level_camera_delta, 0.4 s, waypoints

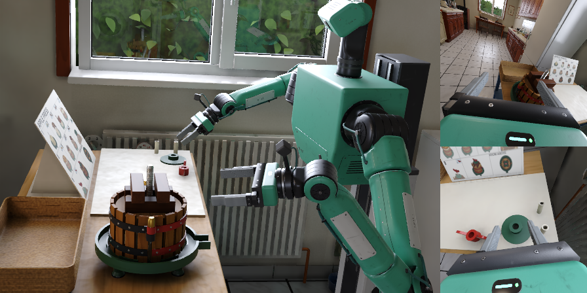R -92 705 2142, -73 64 -23, -29 1 96, 61. L 39 488 1177, -96 20 17, 15 -13 98, 110. Base. Camera 801, 2 32 95, 100 -7 0

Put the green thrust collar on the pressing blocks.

R472563492500501500500 L500500500 B500500500
